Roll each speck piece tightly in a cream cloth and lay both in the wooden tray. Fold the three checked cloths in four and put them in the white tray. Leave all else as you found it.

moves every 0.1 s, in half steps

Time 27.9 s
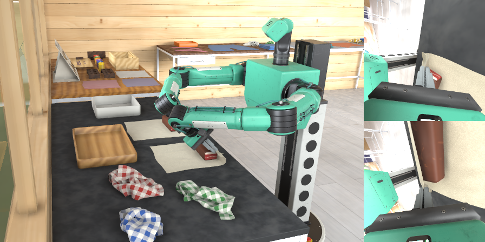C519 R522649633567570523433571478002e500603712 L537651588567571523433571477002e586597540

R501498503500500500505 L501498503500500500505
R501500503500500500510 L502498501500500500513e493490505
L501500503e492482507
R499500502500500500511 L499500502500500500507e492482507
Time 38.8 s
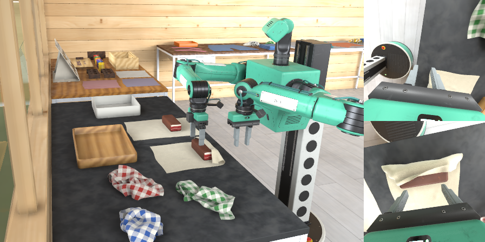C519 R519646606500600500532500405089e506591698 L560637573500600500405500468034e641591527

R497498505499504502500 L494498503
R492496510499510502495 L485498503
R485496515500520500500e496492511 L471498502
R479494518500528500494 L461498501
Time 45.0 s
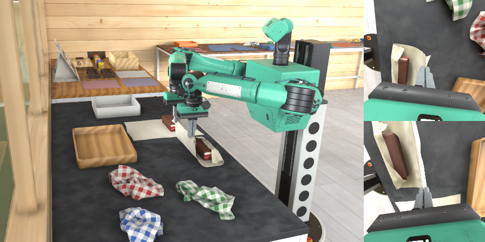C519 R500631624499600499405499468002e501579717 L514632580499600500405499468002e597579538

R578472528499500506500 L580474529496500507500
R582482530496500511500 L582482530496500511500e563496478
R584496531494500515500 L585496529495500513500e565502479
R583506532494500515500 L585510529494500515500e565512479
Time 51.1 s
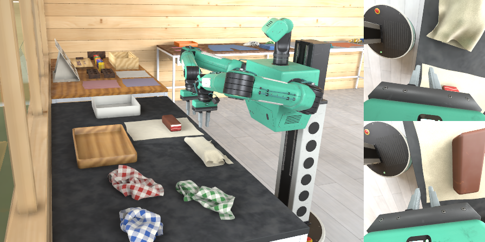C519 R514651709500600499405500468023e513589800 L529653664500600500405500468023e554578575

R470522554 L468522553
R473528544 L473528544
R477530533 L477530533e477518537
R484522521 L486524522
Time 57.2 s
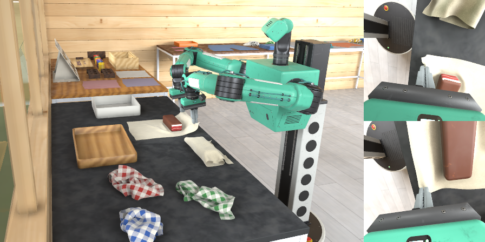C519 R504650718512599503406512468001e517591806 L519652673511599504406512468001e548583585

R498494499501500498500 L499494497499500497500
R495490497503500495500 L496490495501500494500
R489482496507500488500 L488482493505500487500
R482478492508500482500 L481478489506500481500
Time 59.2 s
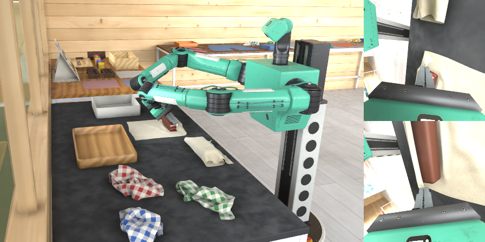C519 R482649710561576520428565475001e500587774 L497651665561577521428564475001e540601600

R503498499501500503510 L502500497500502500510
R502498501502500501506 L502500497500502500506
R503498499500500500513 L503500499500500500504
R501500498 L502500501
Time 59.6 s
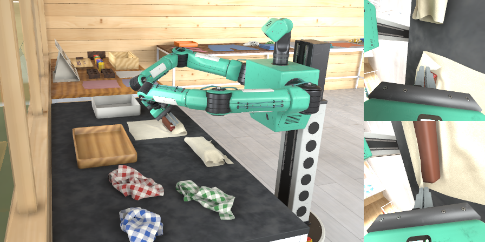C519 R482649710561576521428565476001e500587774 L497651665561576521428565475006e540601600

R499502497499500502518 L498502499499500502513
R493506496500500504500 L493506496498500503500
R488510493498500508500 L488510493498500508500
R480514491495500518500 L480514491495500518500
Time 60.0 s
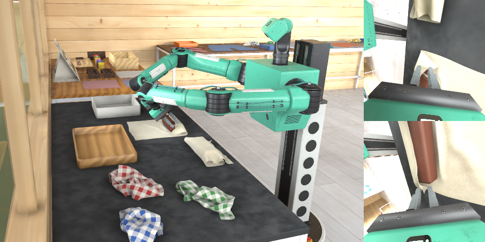C519 R480651710559578520426562475019e500588774 L495652665559578520426563475019e540602601

R472514489491500525503 L472514489492500527503
R466508488491500529500 L467508486490500531500
R460502485490500531505 L462502486490500531505
R455490482489500533500 L455490482490500531500e500470504
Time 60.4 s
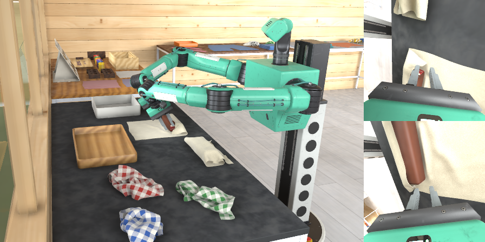C519 R473653707543589515416546472027e501587775 L488655662542589514415545471027e540598599

R449480481488500534503 L449480481489500533503e505462503
R443476480488500534500 L443476480488500534500e502466508
R437482477489500533500 L439482478489500533500e500476512
R430494474490500531500 L431494475491500529500e496490520
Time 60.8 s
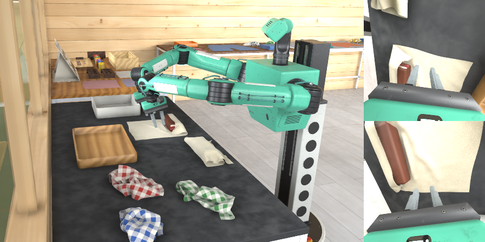C519 R463650704524597507408525469030e502584776 L478651659523597507408524469030e541591600

R426510473492500527500 L426510473492500527500e493504526
R424520472494500524500 L423520473493500526500e489514533
R430524473494500519500 L430524474493500521500e489520535
R449520481495498513500 L449522481497500514500e492520530
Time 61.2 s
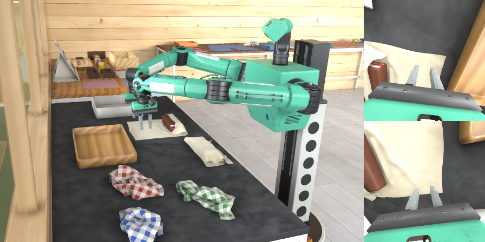C519 R445653698504600501405504468030e500585770 L460655653504600501405504468030e539592606

R470516488497500510500 L470516488498500508500
R488506493 L487506495
hold
R503498499
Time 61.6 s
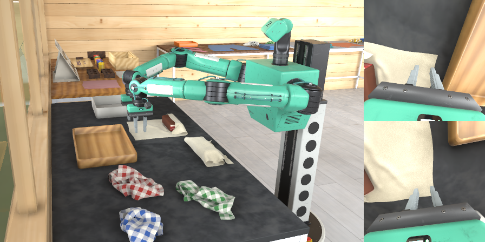C519 R441655696500600500405500468030e499587768 L456657651501600500405501468030e539594608

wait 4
L504498500
hold
hold
L504498497
R501502498 L499502497
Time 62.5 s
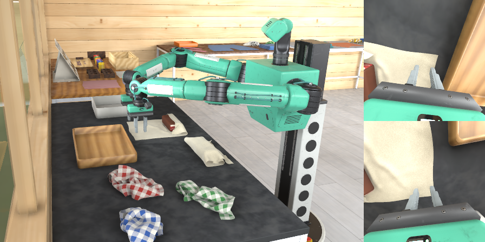C519 R441656696500600500405500468030e499587768 L456657651501600500405501468030e539594608

R499508497 L496508495
R496516495 L491516495
R494522494 L490522494
R497522496 L495522497
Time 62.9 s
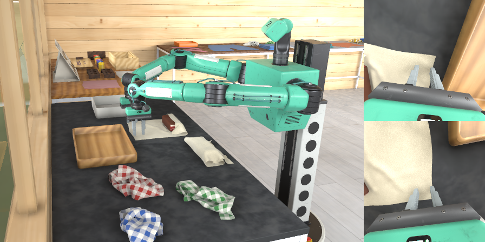C519 R439660695500600500405500468030e498589767 L454661651501600500405501468030e538596611

R501516498 L499518497
R503508499 L503510499
R503504499
L503502499
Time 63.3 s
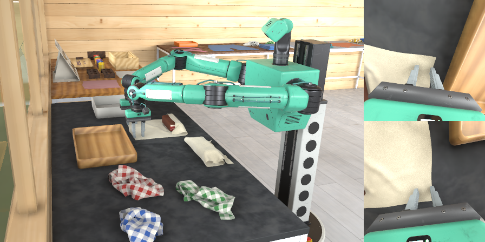C519 R439661695500600500405500468030e498590767 L453663651501600500405500468030e538598611

hold
hold
R506504501500500500490 L507502499502500501490
R510502503500500500490 L511502501502500501490
R512502502501500498490 L513502501500500500490
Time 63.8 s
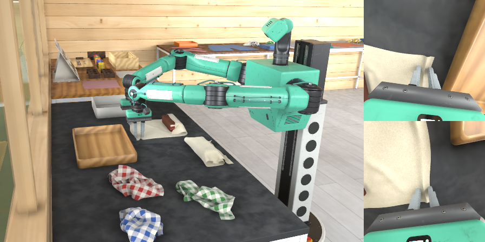C519 R440661696499600500405499468014e498590767 L454663651500600500405500468016e538598610

R512502502501498498490e498496495 L512502502500500500490
R512502502501498498493 L512502502
R512502502500500500495 L512502502500500500495
R510502503 L511502501500500500495
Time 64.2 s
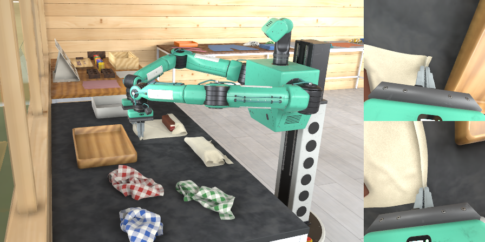C519 R442661696500600499405500468002e499588768 L456663651500600500405500468002e538597608

R508502502 L509502500
R506502501
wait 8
R502496501 L504494500
R500486500 L504486500
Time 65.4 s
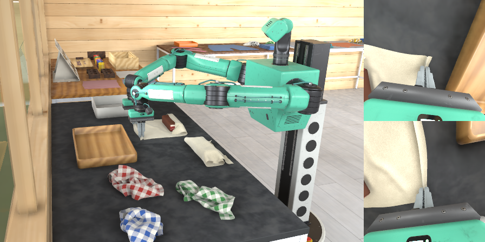C519 R442661696500600500405500468002e499588769 L457663652500600500405500468002e539597607

R500468500 L504466500
R501450498 L505448498e501472507
R507436499 L512432500
R514426503 L519424504
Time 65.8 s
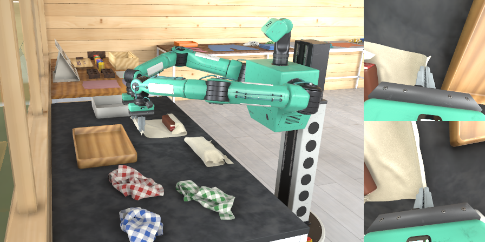C519 R442652696500600500405500468002e500585770 L457654652500600500405500468002e539591606

R531420510 L534420510
R547418515 L550418514
R558422519 L559424517e517450473
R563430519 L565432518e516452475
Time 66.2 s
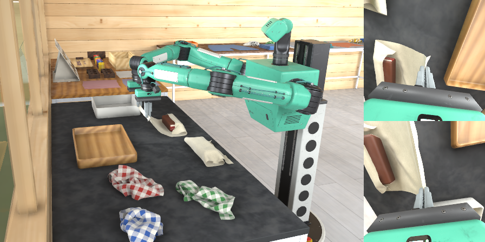C519 R451636699500600499405499468002e504578777 L466638655499600500405499468002e543581600

R570442523 L572444522e517460473
R576452524 L577452522e521462470
R581462527501500503500 L582464525499500502500
R584470526498500508500e533486555 L584472526496500507500
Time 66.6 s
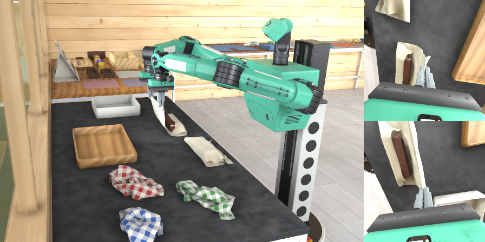C519 R465626704499600499405499468002e510573787 L480628660498600500405498468002e548572594

R586482527496500511500e538492560 L587484525496500511500
R587494528496500511500e537504562 L588494526496500511500
R586508527496500511500e534512558 L587508525496500511500
R583520528497500514500e533516555 L582520525495500513500
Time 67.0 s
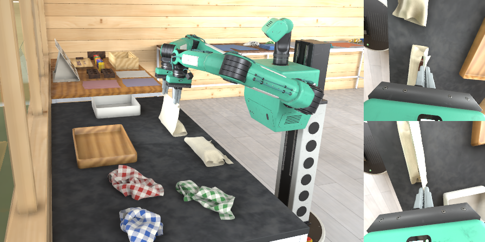C519 R483625710490599496406489468002e518573800 L498626665489599497406489468002e553565588

R578530525497500514500e532520550 L576532524495500513500
R572538522495500513500e529526543 L571540521495500513500
R561546518496500511500e522530539 L561548518496498511500
R551554515496500511500e516530532 L551554515496500511500
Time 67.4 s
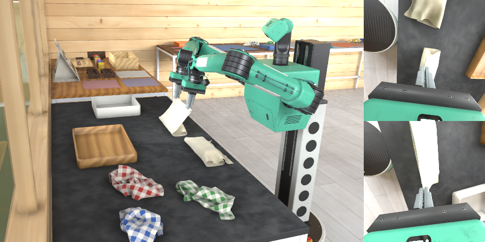C519 R497633715479598493408478468002e524578810 L512634670479598493408478468002e554563588

R542560512497500510500e511528522 L540562511497500510500
R532562509498500508500e505530519 L531564506497500510500
R522562505498500508500e501526510 L523564504498500508500
R516560504498500508500 L515560502498500508500
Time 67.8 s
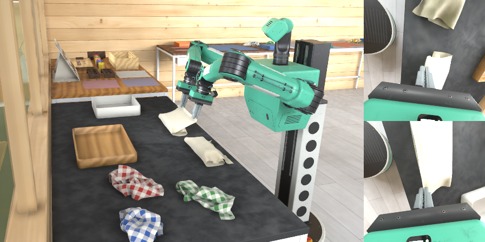C519 R503646717473596491409471469002e526583814 L518647672472596491409471469002e551565591

R508554502497500510500 L507554499496500507500
R503544499497500510500 L501544498496500507500
R497536498 L497536498
R495528497 L496528495
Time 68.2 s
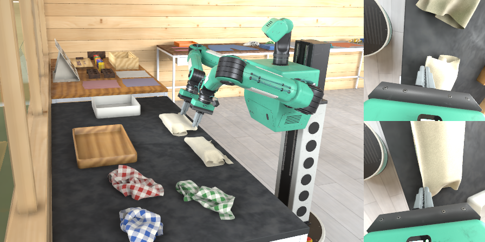C519 R504656717468594489411466470002e525588814 L519657673468594489411466470002e548569594

R493518496 L494518494499500502500
R497510498 L496510495
R498502499500500500500
hold
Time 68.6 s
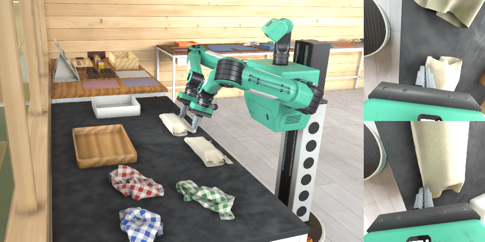C519 R502659717468594489411466470002e524589814 L517660672468594489411466470002e548571594

hold
hold
R503498499500500500505 L503498499500500500505
R503498499500500500514 L503498499501500498514
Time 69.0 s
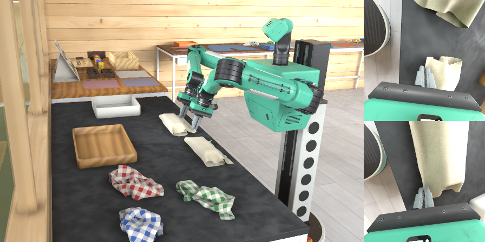C519 R502659717468594489411466470014e524589814 L518660672468594489411466470014e548571594

R504498500502500497500 L503498499502500497500
R504500500504500493504 L504500500503500495504
R506500501504500489500 L506502501504500489500
R511502501504500484500 L511502501505500482500
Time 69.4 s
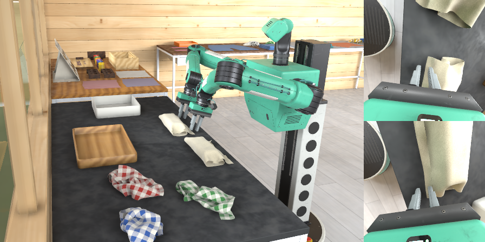C519 R503659717474596491409472469020e523589813 L518661672474596491409472469020e548573593

R519504504508500477500 L518504505508500477500
R524506506511500472500e486488483 L526506507510500474500
R530506508510500474500e489490487 L530506508510500474500
R534502510508500477500e494496494 L532504509508500477500
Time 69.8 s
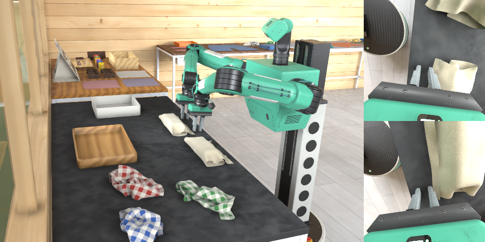C519 R507661718490599497406489468020e522587811 L522662674490599497406489468020e547578589

R539500512505500482500 L537500511505500482500
R539498512504500489500 L539498512504500489500
R531494510504500493500 L534494510502500492500
R520484504502500497507 L523486504502500497507
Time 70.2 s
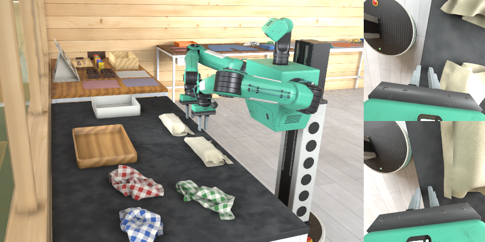C519 R514660721500600500405500468020e522587811 L530662676500600500405500468021e547580589

R509466500 L509466500e507480499
R501450498500500500504e508480502 L501450498500500500503
R498452499 L498452499
R498466499 L499466497
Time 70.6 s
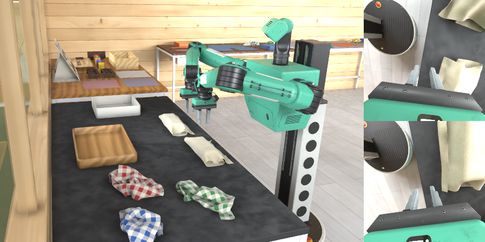C519 R515652721500600500405500468030e524584812 L530653676500600500405500468030e549575588

R501484498 L501482498
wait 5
L501500498
hold
hold
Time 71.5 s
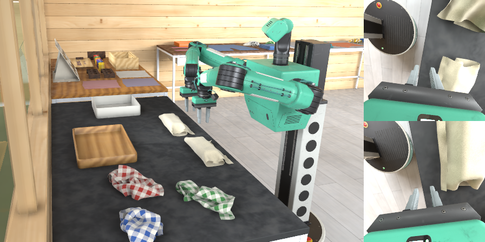C519 R514651721500600500405500468030e524584812 L529652676500600500405500468030e549575588

L501498498
hold
R501496498500500500504 L502498497500500500504
R497492494 L502492488
R494486485500500500513 L500484475500500500514
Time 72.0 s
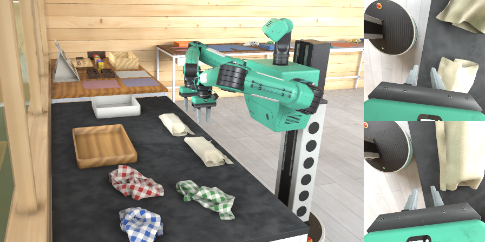C519 R514650720500600500405500468045e524584812 L529651675500600500405500468045e549574587

R485474473 L498472451
R478466462500500500515 L499462428500500500514
R472462452 L499456408e552482424
R469462448502498501511 L497458398500500500511e560486417
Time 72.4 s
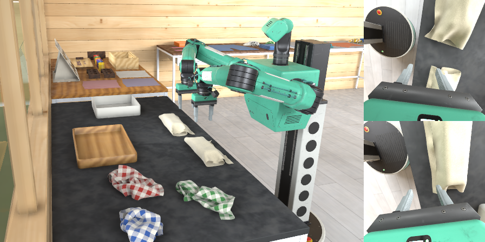C519 R509643712501600500405501468072e519579805 L528644659500600500405500468071e557572575

R466472447 L497470391e566496415
R464484446499500502509 L499482392500500500509e565512417
R466494447 L499492392e566514422
R465498448499500502507 L499500392500500500507e567516430
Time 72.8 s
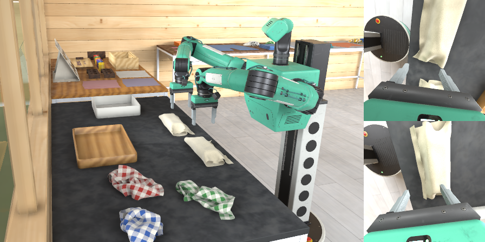C519 R501640701500600500406500467089e513575794 L527641636500600501405500468089e571573558

R466506449 L500508393
R468510450 L499512394499500502503
R470516456 L501518404
R475518463e480502457 L502522419
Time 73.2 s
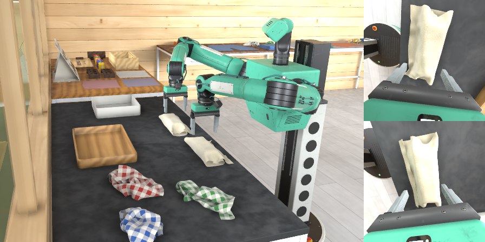C519 R494643691500600500406500467089e507575784 L527644615500600501405500468092e585578545

R482516474 L501520441
R490510485500500500503 L502514464
R495504493 L502506485
hold
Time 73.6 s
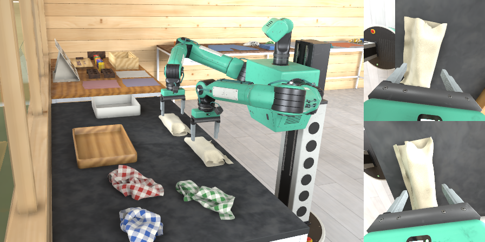C519 R492645688500600500406500467092e505575779 L527647608500600500405500468092e591581540

hold
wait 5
R503500504 L501498503
Le494494506
R501498503 L501498503
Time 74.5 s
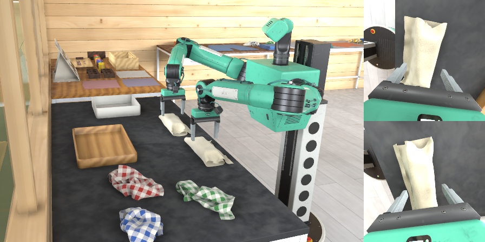C519 R492645688500600500406500467092e505575779 L527647609500600500405500468092e590581541

hold
hold
R502504501500500500494 L500502500500500500495
R500510500500500500485 L500510500500500500488
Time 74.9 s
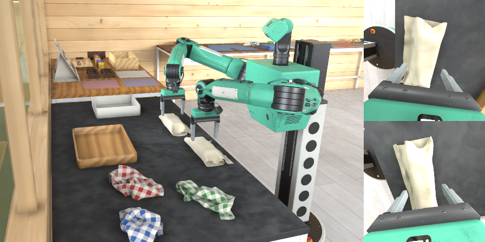C519 R491645689500600500406500467088e505575779 L527647609500600500405500468087e590580541

R500522500 L502522501
R500530500 L502532501
R502538501 L502538501
R503542499 L500540500
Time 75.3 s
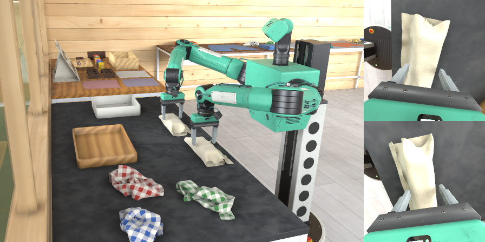C519 R491651688500600500406500467077e504578779 L527653609500600500405500468080e589583541

R503540499e492514493 L502540501
R502536501 L503536499
R502524501 L503526499
R502516501 L502516501
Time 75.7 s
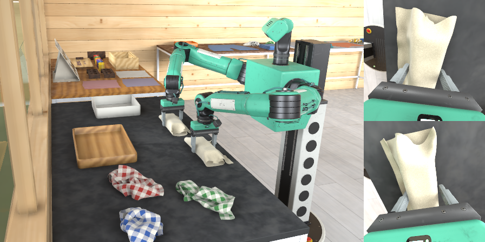C519 R491659688500600500406500467077e503581778 L527661609500600500405500468080e588587541

hold
L502500501
R502498501500500500492 L502498501500500500490
hold
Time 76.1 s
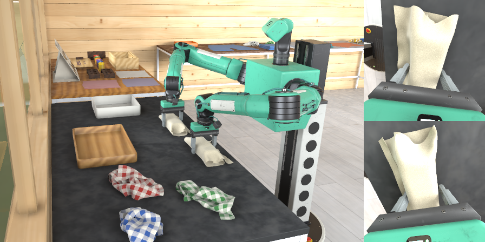C519 R491660688500600500406500467071e503581777 L527662609500600500405500468073e588587541

R503500502
hold
hold
hold
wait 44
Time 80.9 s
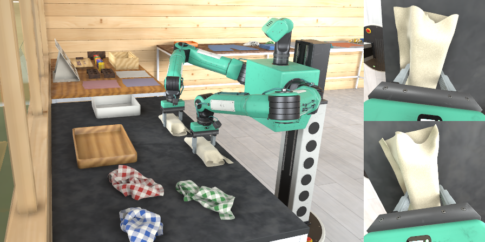C519 R491660688500600500406500467069e503581778 L527662609500600500405500468070e588587541

R502498501500500500490 L503498499500500500490
R502498501500500500490 L503498499500500500490
R502498501500500500490 L500498500500500500490
R503498499499500502490
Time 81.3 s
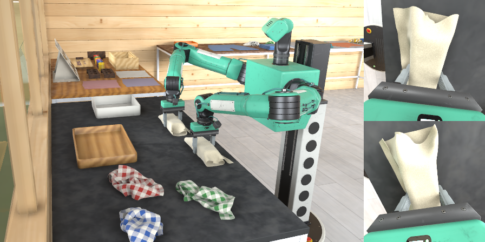C519 R491660689500600500406500467065e503581778 L527662609500600500405500468065e588587541

R503498499499500502490
R502498501500500500490
hold
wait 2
R500496500 L502496501
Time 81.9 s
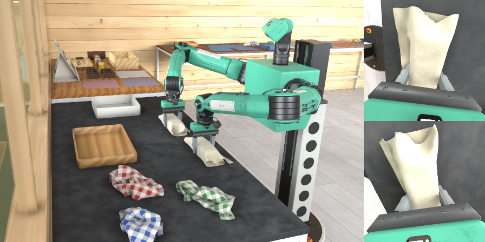C519 R491660689500600500406500467065e503581778 L527662609500600500405500468065e588587541

R500492500 L502492501
R502484501 L502484501
R502474501 L503474499
R503464499 L504464500e503480504
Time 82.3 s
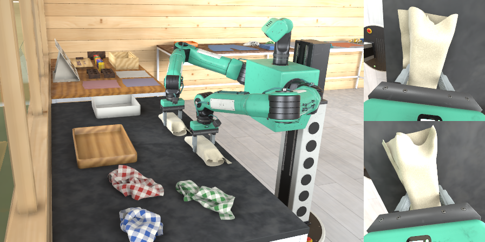C519 R491658689500600500406500467065e503581778 L527660609500600500405500468065e588587541

R503454499 L503454499
R497446498 L501448498
R489444499 L497442494
R481440494e505474491 L495438488
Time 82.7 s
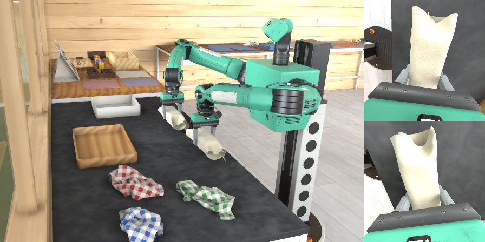C519 R490648688500600500406500467065e504577779 L526650608500600500405500468065e590582541

R474434490e503472486 L492434482
R470434488e501476482 L491436479
R469442490e500482484 L491440479
R476456494e500486484 L495456484
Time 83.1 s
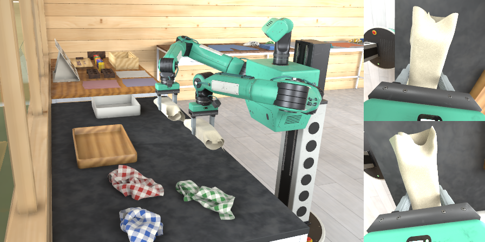C519 R484636686501600500406501467065e505572776 L524638604500600501405500468065e593577540

R486470497 L499470490
R494484499 L500484496
R500492500
hold
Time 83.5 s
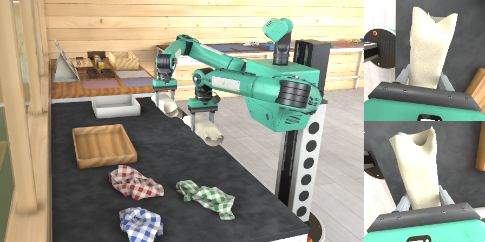C519 R482633685500600500406500467065e505571775 L524634602500600500405500468065e594576540

hold
L503496502
hold
hold
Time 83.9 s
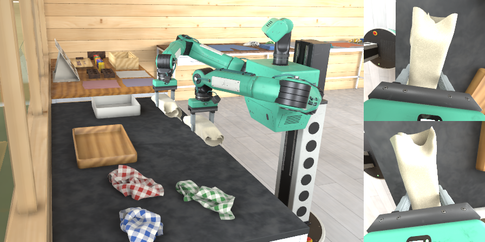C519 R482633685500600500406500467065e505571775 L524634602500600500405500468065e594576540

hold
hold
hold
hold
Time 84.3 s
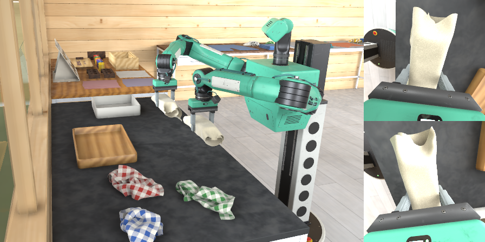C519 R482633685500600500406500467065e505571775 L524634602500600500405500468065e594576540

hold
hold
hold
hold
